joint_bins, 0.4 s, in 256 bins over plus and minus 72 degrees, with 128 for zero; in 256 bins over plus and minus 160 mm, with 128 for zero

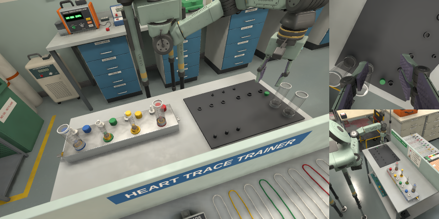R joints -77 114 84 84 66 98 48, 690 278 171, 0 -1 -100, -85 -53 1, 50. Torso joints 606. Base. Camera 1040 -175 521, -69 11 -71, 26 96 -11

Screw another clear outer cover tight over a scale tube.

130 126 135 110 131 128 119 106 128 128 128 128
